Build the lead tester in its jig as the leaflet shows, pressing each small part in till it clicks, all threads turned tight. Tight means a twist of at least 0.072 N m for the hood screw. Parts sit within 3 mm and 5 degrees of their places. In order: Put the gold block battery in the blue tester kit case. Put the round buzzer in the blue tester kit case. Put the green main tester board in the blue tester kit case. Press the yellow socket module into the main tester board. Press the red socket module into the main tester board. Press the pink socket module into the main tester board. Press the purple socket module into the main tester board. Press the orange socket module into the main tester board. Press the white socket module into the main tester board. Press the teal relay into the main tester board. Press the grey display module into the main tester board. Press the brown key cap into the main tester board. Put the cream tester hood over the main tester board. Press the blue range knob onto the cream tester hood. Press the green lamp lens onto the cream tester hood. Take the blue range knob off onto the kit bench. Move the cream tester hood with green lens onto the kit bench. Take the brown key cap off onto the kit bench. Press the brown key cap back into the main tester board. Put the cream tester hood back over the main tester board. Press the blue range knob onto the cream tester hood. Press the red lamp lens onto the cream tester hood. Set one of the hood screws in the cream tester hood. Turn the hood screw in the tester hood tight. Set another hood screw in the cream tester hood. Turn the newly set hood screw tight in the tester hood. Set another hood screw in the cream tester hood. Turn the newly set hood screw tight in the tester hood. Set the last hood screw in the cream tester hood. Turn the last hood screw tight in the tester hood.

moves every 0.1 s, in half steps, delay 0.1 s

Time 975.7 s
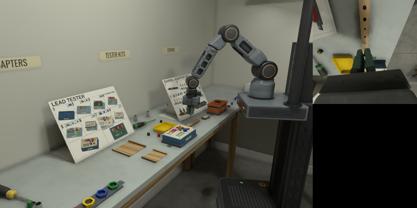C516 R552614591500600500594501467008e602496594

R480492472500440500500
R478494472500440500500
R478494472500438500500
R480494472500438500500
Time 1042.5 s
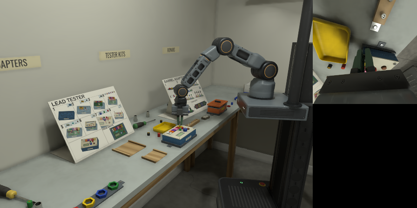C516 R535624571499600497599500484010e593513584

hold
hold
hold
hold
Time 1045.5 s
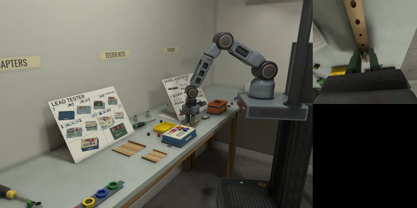C516 R553629591500600500581500442023e595506594

hold
hold
hold
R502500500500500500477
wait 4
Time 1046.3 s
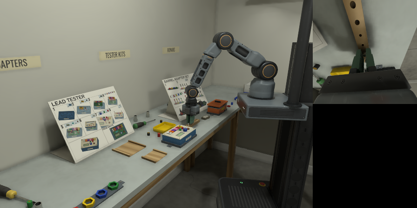C516 R553629591500600500581500442008e595506594

hold
hold
hold
R498484500
R498468500
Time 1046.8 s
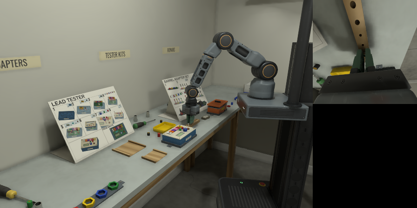C516 R553628591500600500581500442007e596505594

R500458500
R500458496
R492456473500492498500
R484456449500480498500
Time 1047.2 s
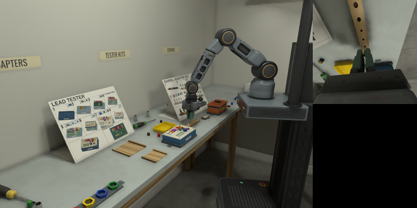C516 R553620590500600500582500442007e600499593

R477466434500462500500
R475480432498446500500
R477490432498438500500
R477492430500438500500
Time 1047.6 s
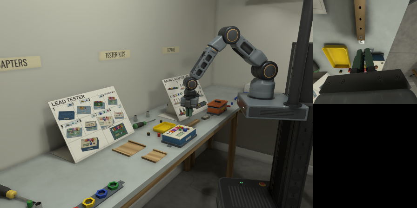C516 R548614577501600500596500471007e601500586

R477494430500438500500
R477496430498438500500
R475496432498438500500
R475494432500438502500
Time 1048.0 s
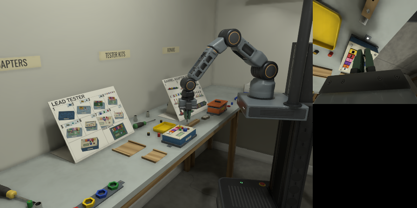C516 R543613562501600500599499517007e600504579

R477494430500438502500
R477496430498438500500
R477496432498438500500
R477496432498438500500
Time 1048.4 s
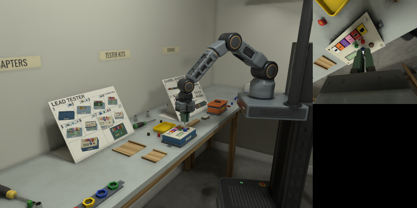C516 R537611545500600500577500564007e598510572

R477496432500438500500
R477498434500440500500
R479500434500450502500
R479502436498464502500
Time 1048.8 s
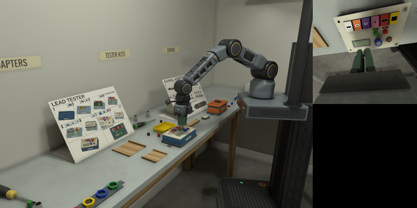C516 R532611531500600500544500590007e597519565

R484508451498480500500
R489514467
R493510483
hold
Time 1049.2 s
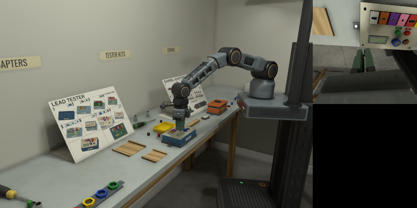C516 R529613523501600500536500593007e596528561

hold
hold
hold
R500512502500498502500
R500522502
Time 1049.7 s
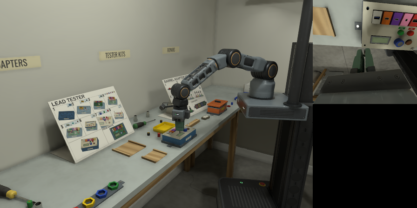C516 R529613523500600499536500593007e596528561

R500524500502500502500
R498518500
R500510500
hold
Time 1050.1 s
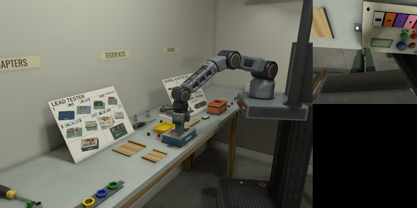C516 R529618523499600500535500594007e595530560

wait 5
R500500500
R500502500
R500504498
R500504498
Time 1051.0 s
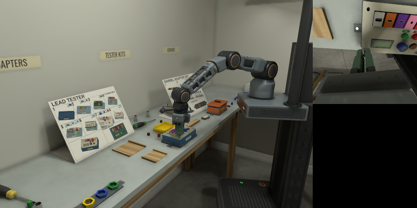C516 R529618522499600500535500594007e595530560

R500506500
R500508500
R500510500
R500512500
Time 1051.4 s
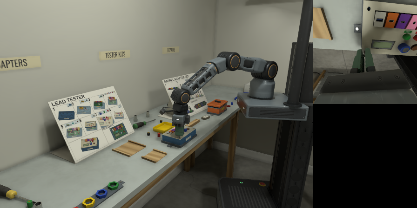C516 R529620522499600500535500594007e595532560

R500512500
R500512500
R500510500
R500510500
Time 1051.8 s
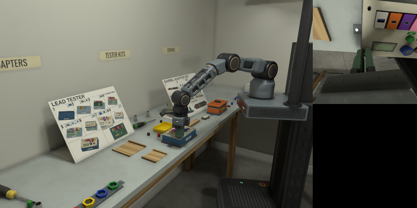C516 R529623522499600500535500594007e595533560

R498508500
R500500500
hold
hold
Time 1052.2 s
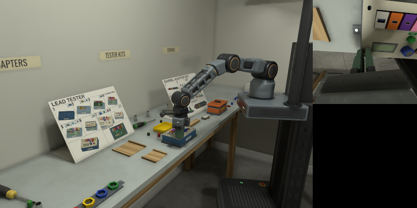C516 R529623522499600500535500594007e595534560

hold
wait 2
R500500500500548500500
R500500500500594500500
R500500500498614500500
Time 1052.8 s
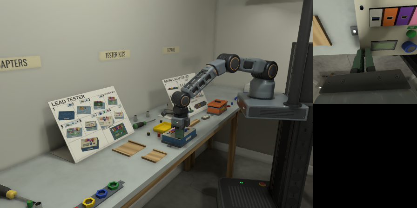C516 R529623522499600501564500577007e595534560

R500500500498614500500
R500500500500616500500
R500500500500616500500
R498500500498616500500
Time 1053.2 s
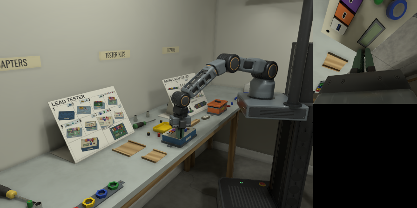C516 R529623523499600500600501492007e595534560

R498500500498616500500
R498500500500614502500
R498500500500614502500
R498500500500616500500
